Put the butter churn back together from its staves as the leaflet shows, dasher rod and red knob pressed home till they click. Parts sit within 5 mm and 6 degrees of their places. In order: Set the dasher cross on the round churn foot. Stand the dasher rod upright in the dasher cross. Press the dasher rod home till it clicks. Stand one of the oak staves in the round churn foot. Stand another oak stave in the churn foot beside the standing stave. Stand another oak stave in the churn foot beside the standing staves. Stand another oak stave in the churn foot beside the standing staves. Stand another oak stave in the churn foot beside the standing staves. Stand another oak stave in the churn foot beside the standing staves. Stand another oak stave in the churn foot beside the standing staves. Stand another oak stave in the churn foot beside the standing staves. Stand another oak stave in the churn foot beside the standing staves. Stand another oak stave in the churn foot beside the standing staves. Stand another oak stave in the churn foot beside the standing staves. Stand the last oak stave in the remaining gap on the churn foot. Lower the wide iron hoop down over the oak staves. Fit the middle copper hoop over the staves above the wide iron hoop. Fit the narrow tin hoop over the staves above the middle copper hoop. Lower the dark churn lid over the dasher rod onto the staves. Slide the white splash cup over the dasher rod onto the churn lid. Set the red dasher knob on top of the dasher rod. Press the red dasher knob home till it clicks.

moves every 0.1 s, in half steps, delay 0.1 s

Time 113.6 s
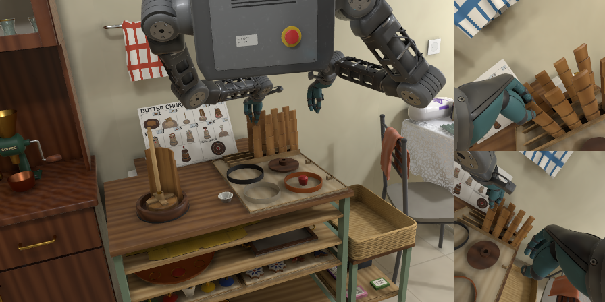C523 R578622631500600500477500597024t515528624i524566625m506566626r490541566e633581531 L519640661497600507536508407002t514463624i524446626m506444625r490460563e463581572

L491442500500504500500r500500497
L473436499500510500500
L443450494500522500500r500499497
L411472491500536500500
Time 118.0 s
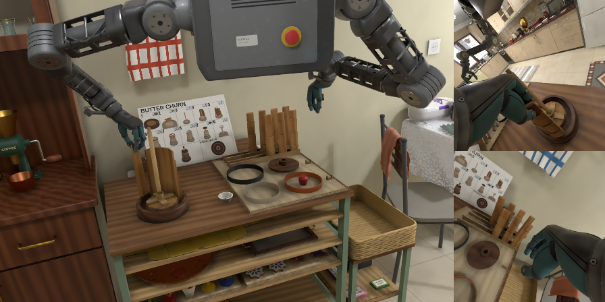C523 R578622631500600500477500597024t515528624i524566625m506566626r490541566e633581531 L409629579510599496408511538002t515463624i524446626m507445625r490457556e377532524

L511504500501502502500
L511504500
L511506500500504500500
L508508499500504500500
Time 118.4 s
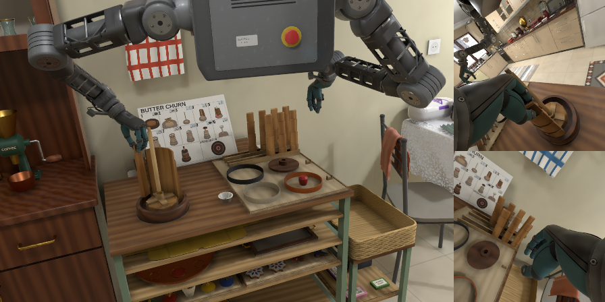C523 R578622631500600500477500597024t515528624i524566625m506566626r490541566e633581531 L411630579509600496408510539002t515463624i524446626m507445625r490457556e377533524

L506510499500504500500
L502510499
L502512499500502500500
L502512499
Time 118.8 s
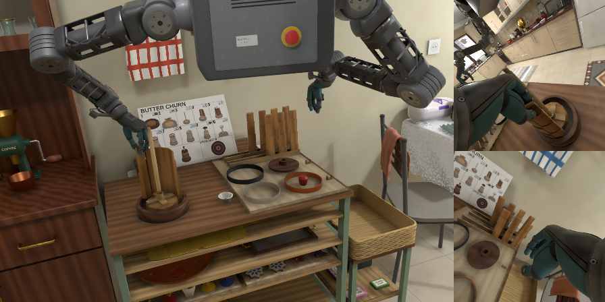C523 R578622631500600500477500597024t515528624i524566625m506566626r490541566e633581531 L412632579509599496409510541002t515463624i524446626m507445625r490457556e377535524

L503512501501502502500e501504508
L503510501
L501510502501502502500
L502512499
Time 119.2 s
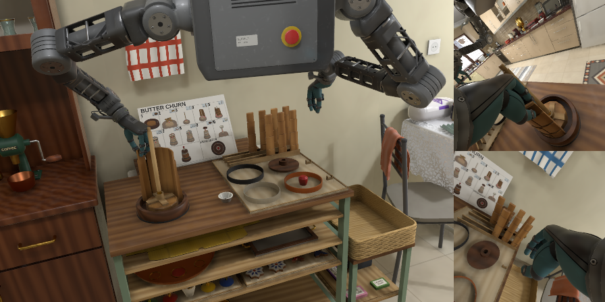C523 R578622631500600500477500597024t515528624i524566625m506566626r490541566e633581531 L413635579508600496410509542002t515463624i524446626m507445625r490457556e378536525

L504510498501502502500
L504510500
L504510500501502502500
L504512498
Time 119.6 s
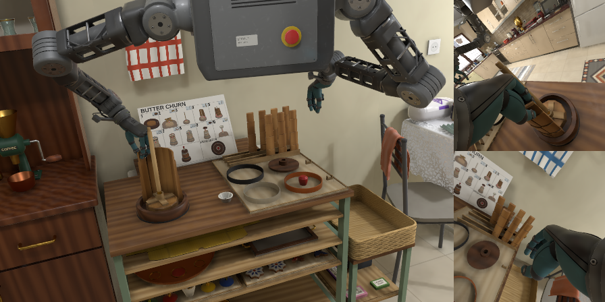C523 R578622631500600500477500597024t515528624i524566625m506566626r490541566e633581531 L413637579507600496410508543002t515463624i524446626m507445625r490457556e378537526

L502508499501500502500
hold
L499500498500500500500
hold
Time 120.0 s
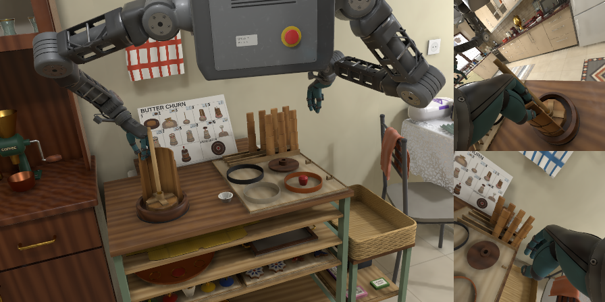C523 R578622631500600500477500597024t515528624i524566625m506566626r490541566e633581531 L413638579506600497410507543002t515463624i524447626m507445624r490457556e378538526

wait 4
Lt502491497i499505498m499504499
L499500498t500499500i500501500m500501500
Lt500502500i500498500m500498500
L500500500t500504500i500496500m500496500
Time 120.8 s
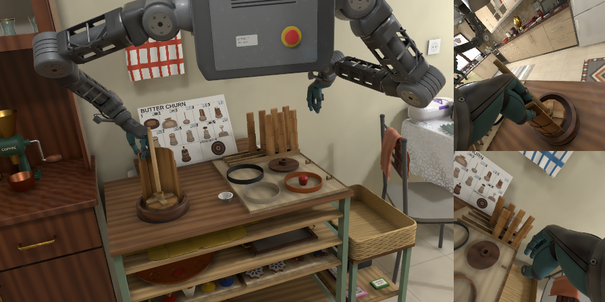C523 R578622631500600500477500597024t515528624i524566625m506566626r490541566e633581531 L413638579507600497410507543004t515464624i525446626m506444625r490457556e378538526

Lt500509500i501487500m500490500r500501502
Li499489500r500502506
Lt501504500i499493500m500495500r500503507
Lr500502506
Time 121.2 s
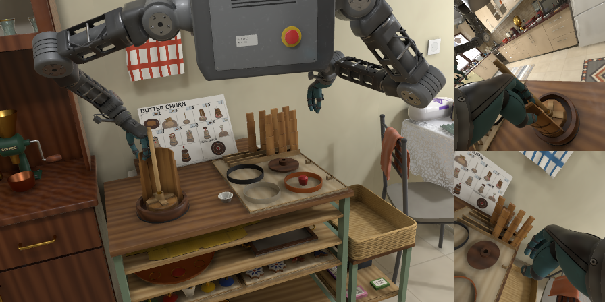C523 R578622631500600500477500597024t515528624i524566625m506566626r490541566e633581531 L413638579507600497410507543021t514472625i525435626m507435625r490458558e378538526

Lr500500504
L500494500r500500503
L500474500
L496450502r500500501
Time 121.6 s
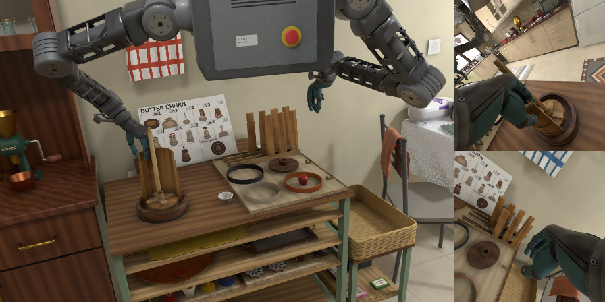C523 R578622631500600500477500597024t515528624i524566625m506566626r490541566e633581531 L413638579507600497410507543023t515473624i524434626m506434625r490460565e378538526

L485440511500498500500i500501500
L479446522500494500500
L496464537499486498500
L522480549499474498500
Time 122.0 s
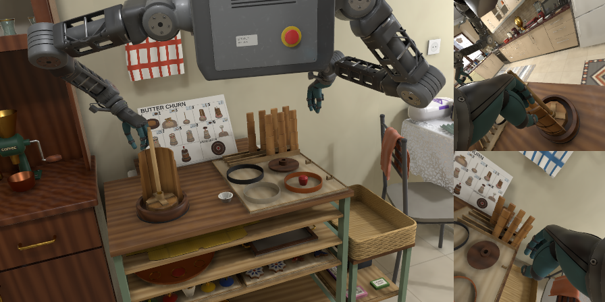C523 R578622631500600500477500597024t515528624i524566625m506566626r490541566e633581531 L411627580506600497409507542023t515473624i524434626m506434625r490460566e377531524

L558494567500458500500
L581498580500446500500
L597500591500438500500
L601500596500434500500
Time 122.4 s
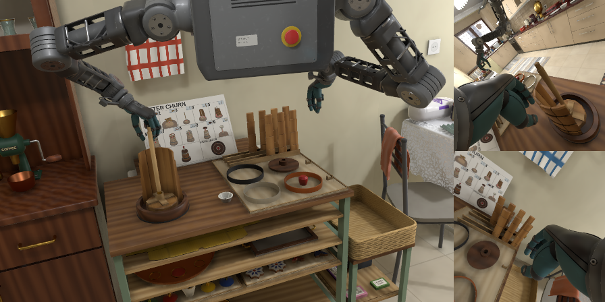C523 R578623631500600500477500597024t515528624i524566625m506566626r490541566e633581531 L418625591507600498403507522023t515473624i524435626m506434625r490460566e378535527

L604502594502434499500
L604502592502436499500
L598502588502438499500
L592500584502442499500
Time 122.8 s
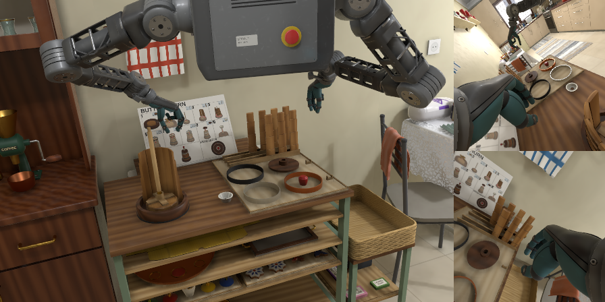C523 R578622631500600500477500597024t515528624i524566625m506566626r490541566e633581531 L441625611507600501404507472023t515473624i524435626m506434625r490460566e381545532

L586500576502448499500
L583500570502450499500
L582500573502450499500
L586502576503448501500
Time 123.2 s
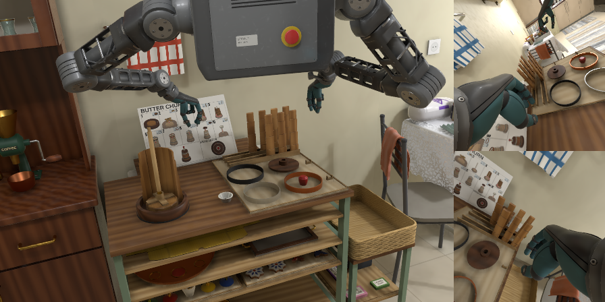C523 R578622631500600500477500597024t515528624i524566625m506566626r490541566e633581531 L456625626506600503419507442023t515473624i524435626m506434625r490460566e387554541

L594502585503442501500
L603502590501438502500
L606502593501434502500e627582571
L605500596501434502500
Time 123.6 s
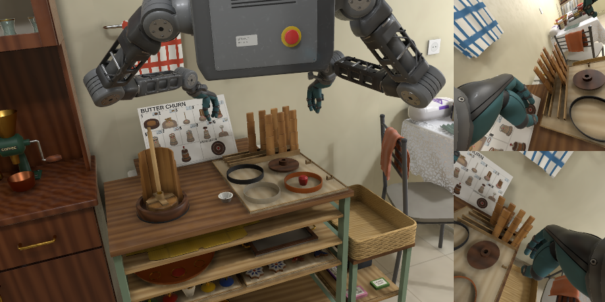C523 R578623631500600500477500597024t515528624i524566625m506566626r490541566e633581531 L477626644504600506452507413023t515473624i524435626m506434625r490460566e403570553

L605502596502434504500
L604502594502434504500
L600500589502438504500
L590500581502444504500
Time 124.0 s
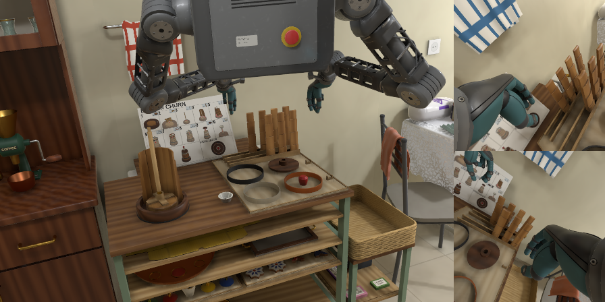C523 R578622631500600500477500597024t515528624i524566625m506566626r490541566e633581531 L497626663501600507496507400023t515473624i524435626m506434625r490460566e435580568

L572500565502454504500e631458556
L551500546503466503500e594454546
L524500524503482503500e549468527
L508500509501494502500
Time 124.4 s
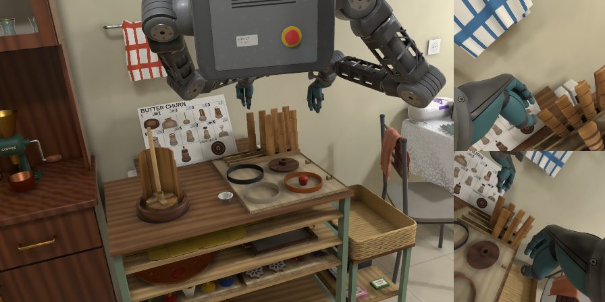C523 R578622631500600500477500597024t515528624i524566625m506566626r490541566e633581531 L513626677498600507528507404023t515473624i524435626m506434625r490460566e462573579

hold
L499500498500500500500
hold
hold
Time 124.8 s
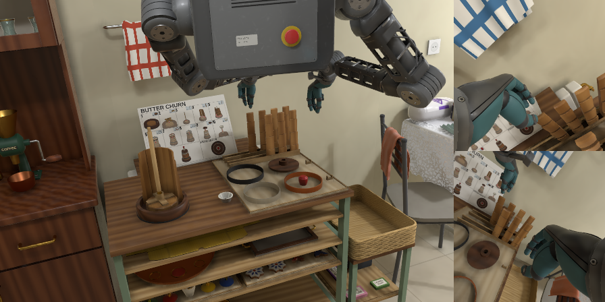C523 R578622631500600500477500597024t515528624i524566625m506566626r490541566e633581531 L514626678498600507531508405023t515473624i524435626m506434625r490460566e464572581

hold
L501522502500496500500e507494506
L503544501500492500500e515488509
L503554501e517486510
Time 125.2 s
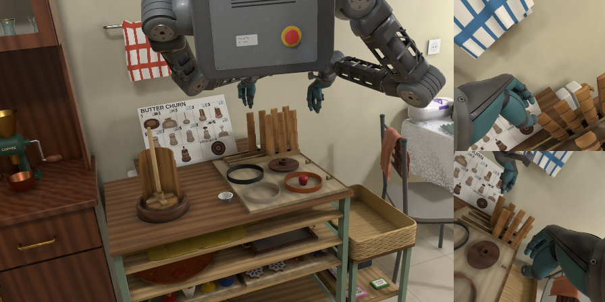C523 R578622631500600500477500597024t515528624i524566625m506566626r490541566e633581531 L514626678498600508531508405023t515473624i524435626m506434625r490460566e464571581

L503550501e515488509
L498542501500498500500e511490506
L497530499e509494505
L500516500
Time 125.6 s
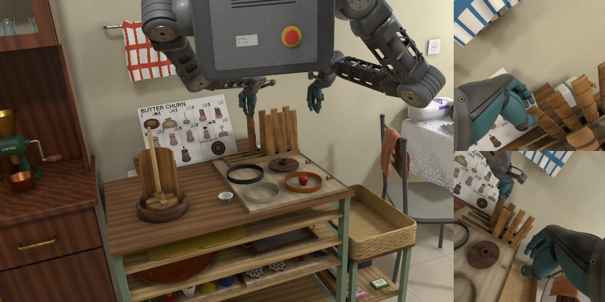C523 R578623631500600500477500597024t515528624i524566625m506566626r490541566e633581531 L514638678497600507535508406023t515473624i524435626m506434625r490460566e467569583

hold
hold
hold
hold
